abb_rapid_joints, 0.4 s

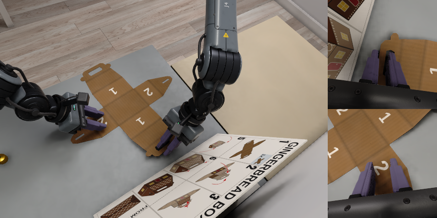R joints 30 54 -61 88 -43 8 -153, 442 -220 20, 16 65 -74, 97 -23 1, 30. L joints 64 -10 -100 22 -42 16 -133, 602 -88 23, 11 -49 -86, -98 -20 -1, 18. Torso joints 586. Base. Camera 775 -294 681, -37 35 -86, 49 86 13
T_ROB_R: MoveAbsJ [29.8,54.5,-60.9,87.7,-42.7,7.9,-153.4], vmax, fine, tool0;
T_ROB_R: g_MoveTo 30.4;
T_ROB_L: MoveAbsJ [64.1,-9.9,-100.4,22.0,-42.4,16.4,-132.7], vmax, fine, tool0;
T_ROB_L: g_MoveTo 18.1;
Set_torso [585.7];
Set_base [0.0,0.0,0.0];

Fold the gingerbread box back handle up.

T_ROB_R: MoveAbsJ [29.6,54.3,-61.1,87.6,-42.6,7.6,-153.5], vmax, fine, tool0;
T_ROB_L: MoveAbsJ [63.7,-11.2,-101.9,19.3,-41.7,18.2,-132.6], vmax, fine, tool0;
T_ROB_L: g_MoveTo 15.1;
